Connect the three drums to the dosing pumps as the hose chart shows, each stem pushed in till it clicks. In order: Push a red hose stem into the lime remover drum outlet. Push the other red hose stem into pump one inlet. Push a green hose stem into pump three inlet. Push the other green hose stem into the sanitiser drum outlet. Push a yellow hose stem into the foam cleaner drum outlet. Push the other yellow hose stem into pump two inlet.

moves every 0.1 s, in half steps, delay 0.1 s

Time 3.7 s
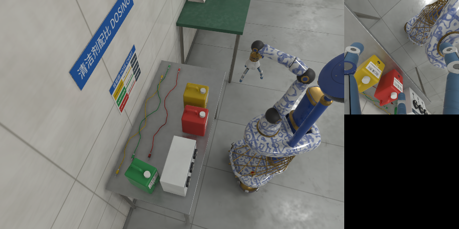C557 R611829535500600501513501401142t500418647i571541647m429541647e676785489

hold
B501498498
B502491494
B504482489
B507474484
B509466478
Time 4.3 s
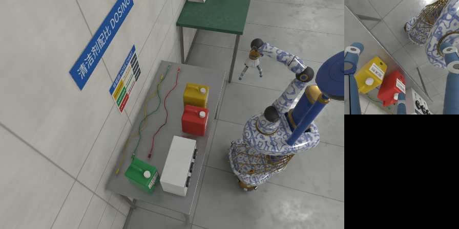C557 R611829541500600501511501401142t500418647i571541647m429541647e675785492

B511458473
B512451468
B513446465
B514441462
B515438460
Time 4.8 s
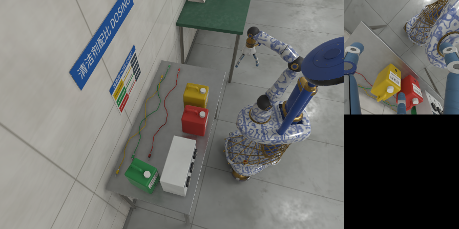C557 R610829570500600501500501400142t500418647i571541647m429541647e669785513

B516435458
B515435458
B515435458
B515438460
B515441462
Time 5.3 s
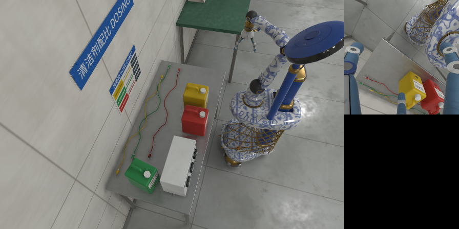C557 R614829610500600501485501401142t500418647i571541647m429541647e664785544

B513447466
B512451469
B510458473
B509466478
B507474483
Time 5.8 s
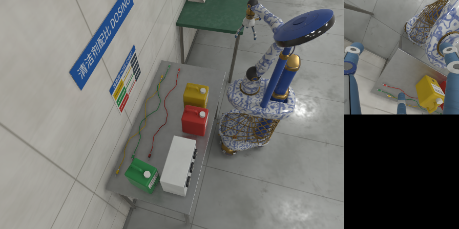C557 R621829640500600500474500404142t500418647i571541647m429541647e663785570

B505483489
B502492495
hold
hold
hold
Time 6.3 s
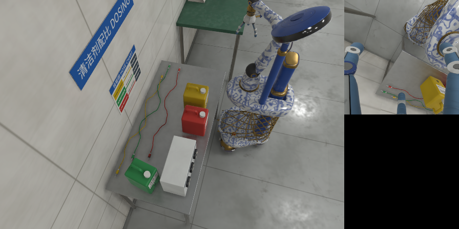C557 R624829646500600501471501404142t500418647i571541647m429541647e664785577

Rt500503500i497498500m503498500
Rt500505501i492496502m508496502
Rt500526507i478487506m522487506
Rt500533507i478487505m522487505
Rt500534504i478487503m522487503
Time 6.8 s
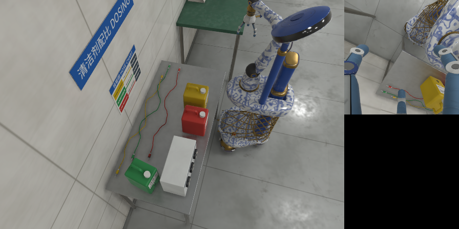C557 R624829646500600501471501404118t500433651i558534650m442534650e664785577

Rt500538497i484491500m516491500
Rt500539491i488493499m512493499
Rt500538485i490494498m510494498
Rt500535479i492495497m508495497
Rt500531475i493496497m507496497
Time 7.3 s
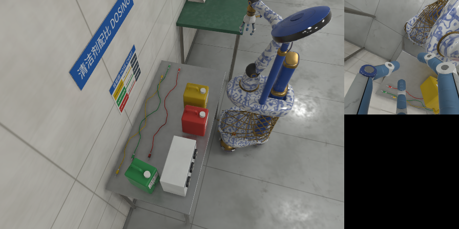C557 R624829646500600501471501404043t500492643i535520651m465520651e664785577

Rt500525475i494497496m506497496
Rt500520478
R496502500500502500500t500513484
R478514500497510501500t500506486
R453528499497520501500
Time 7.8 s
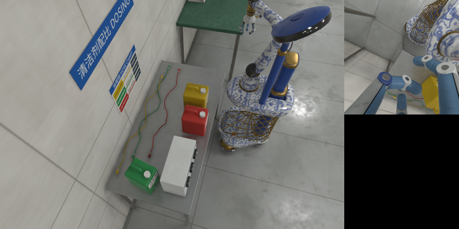C557 R623830646500600500470500405045t500528609i528516646m472516646e663785577

R427546499495530502500
R406558495494540504500t500499496
R396564497494546504500
R393566495495550506500
R393566495495552506500t500500499
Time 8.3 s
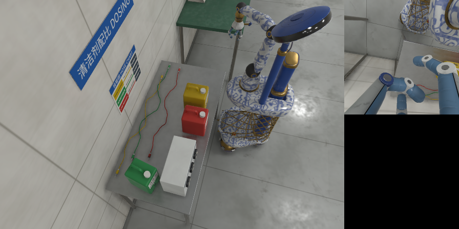C557 R601843645498600495441495420045t500527600i528516646m472516646e648780579

R397564495495552509500
R402562495495552509500
R404560494497552510500t500500501
R406558495497552510500
R409556494497552510500t500500502
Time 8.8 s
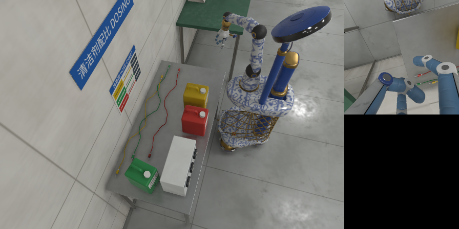C557 R574860644489599494411488455046t500528600i528516646m472516646e624778580

R411554493499554511500t500501502
R414552492501552512500
R416552493501552512500
R416552493501552512500
R417550491502552510500e437520483
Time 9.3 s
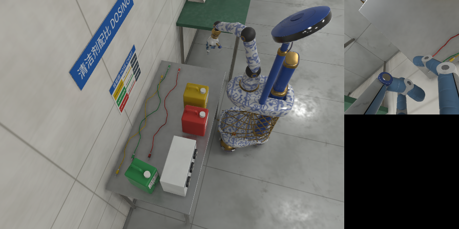C557 R551875642480598500402480501046t500529602i528516646m472516646e607781579

R418548490504552511500e435524478
R417548491504552511500
R417550491504552511500
R417548491506552510500
R417548491506552510500
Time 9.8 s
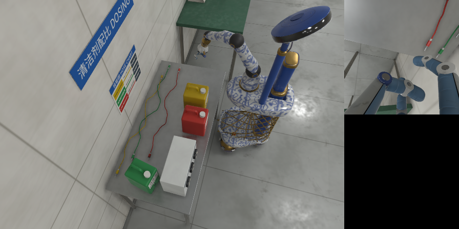C557 R530888640475596513415472545046t500529602i528516646m472516646e589789574

R417550491506552510500
R416550493507552508500
R414550492510552507500e418586445
R414548492510552507500e421598444
R419546492510552507500e428606452
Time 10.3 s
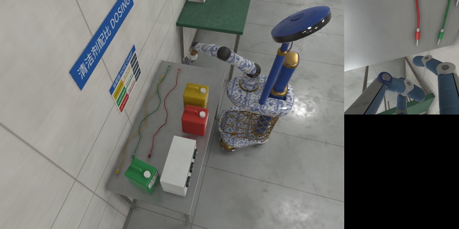C557 R508901639480593530446464576046t500529602i528516646m472516646e568806563

R422546494510552507500e436612463
R428546495511550505500e446612475
R435544496509550505500e453612492
R444540496510550503500
R454538497510550503500
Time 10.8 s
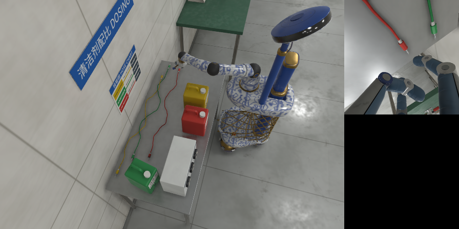C557 R490913638495590543487457589046t500529602i528516646m472516646e552835556

R463534497510548503500
R472528502508542502500
R481522502504532500500
R490514502503522499500
R497506501502512501500
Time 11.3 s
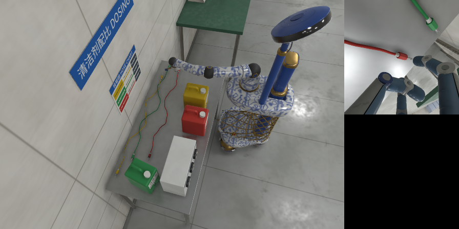C557 R483921638512587548520451585046t500529602i528516646m472516646e546855566

hold
hold
hold
hold
hold
hold
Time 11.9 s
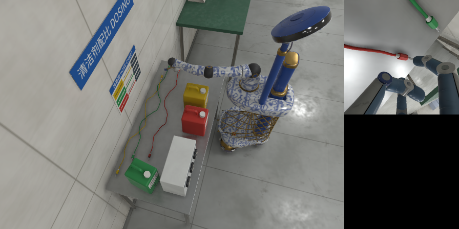C557 R483921638513587548523450584046t500529602i528516646m472516646e546857569

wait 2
R503508508
R505518516
R506528523
R506532523
R505536521
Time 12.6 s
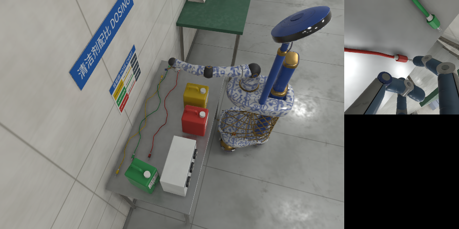C557 R484924641513587548523450584046t500529602i528516646m472516646e545858570

R505536516
R503530508
R502524505502498501500
R501514503
R500504500500500500500
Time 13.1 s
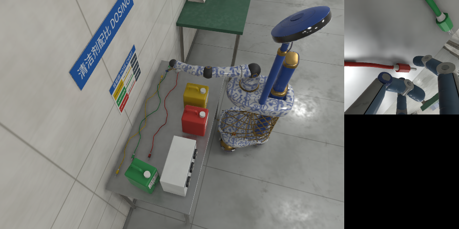C557 R485933644513587548523450584046t500529602i528516646m472516646e545863573

hold
hold
Ri492495500m508495500
Ri491495502m509495502
Ri491495502m509495502
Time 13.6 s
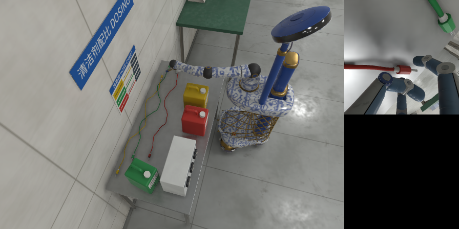C557 R485933644513587548523450584045t500529602i527516646m473516646e545863573

Ri491495502m509495502
Ri490494500m510494500
Ri488493498m512493498
Ri489493497m511493497
Ri485492495m515492495
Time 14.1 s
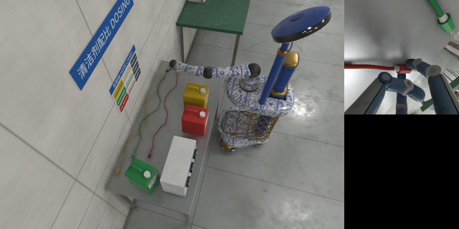C557 R485933644513587548523450583026t500529602i515508649m485508649e545863573

Ri484493494m515493494
Rm515494494
Ri485495494
Ri485496494
hold
R501504498
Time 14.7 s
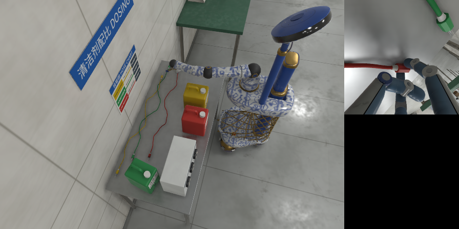C557 R485933644513586549523450583024t500529602i514505650m486506650e545863573

Re500474513
Re500460522
Re502460528
R501506498e502468528
Re503472529
